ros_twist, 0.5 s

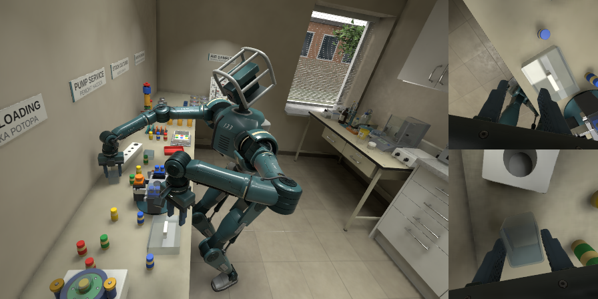R 613 -175 41, -1 0 -100, -100 3 1, 50. L 408 350 214, -1 0 -100, 49 -87 0, 44. Base. Camera 534 849 762, -41 -78 -48, -91 39 14

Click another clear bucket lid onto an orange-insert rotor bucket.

right_twist: {linear: {x: 0.000, y: 0.001, z: 0.021}, angular: {x: -0.01, y: 0.00, z: 0.00}}
right_gripper: {position: 0.038}
left_twist: {linear: {x: 0.000, y: 0.000, z: 0.000}, angular: {x: 0.00, y: 0.00, z: 0.00}}
left_gripper: {position: 0.044}
cmd_vel: {linear: {x: 0.000, y: 0.000}, angular: {z: 0.000}}
